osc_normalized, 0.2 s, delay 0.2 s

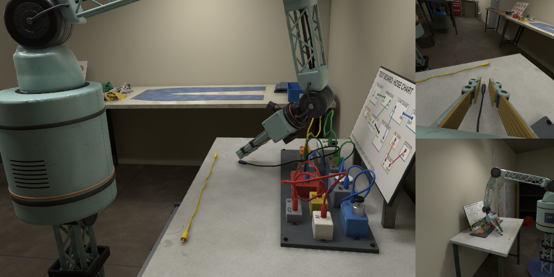R 350 -511 42, 38 68 -63, 87 -49 0, 25. Base. Camera -886 -612 501, 93 18 -31, 17 -98 -5

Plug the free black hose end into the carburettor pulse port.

[0.001, -0.001, -0.046, 0.000, 0.000, 0.000, 0.75, 0.000, 0.000, 0.000]
